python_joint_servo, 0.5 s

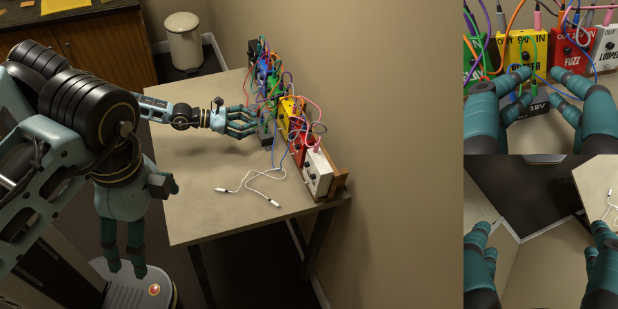R joints 123 21 -92 92 121 -98 -18, 410 -31 445, 0 0 -100, 0 100 0, 112, tips 19 -66 131, 19 66 131, -19 66 131, -19 -66 131. L joints -32 35 15 93 -128 -11 -102, 459 518 99, 96 22 -17, 22 -97 -1, 20, tips 19 18 131, 19 -18 131, -19 -17 131, -19 18 131. Torso joints 757. Base. Camera 601 -224 888, -17 60 -78, 97 23 -4
right.servo_j([2.142, 0.370, -1.612, 1.600, 2.111, -1.718, -0.311])
right.gripper.move(0.112)
right.move_thumb(0.019, -0.066, 0.131)
right.move_index(0.019, 0.066, 0.131)
right.move_middle(-0.019, 0.066, 0.131)
right.move_ring(-0.019, -0.066, 0.131)
left.servo_j([-0.556, 0.608, 0.256, 1.629, -2.227, -0.191, -1.787])
left.gripper.move(0.020)
left.move_thumb(0.019, 0.018, 0.131)
left.move_index(0.019, -0.018, 0.131)
left.move_middle(-0.019, -0.017, 0.131)
left.move_ring(-0.019, 0.018, 0.131)
torso.move(0.757)
base.move(0.000, 0.000, 0.000)

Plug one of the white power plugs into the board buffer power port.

right.servo_j([2.141, 0.369, -1.612, 1.600, 2.110, -1.717, -0.311])
left.servo_j([-0.651, 0.576, 0.491, 1.976, -2.326, 0.546, -1.685])
left.move_index(0.019, -0.017, 0.131)
left.move_middle(-0.019, -0.018, 0.131)
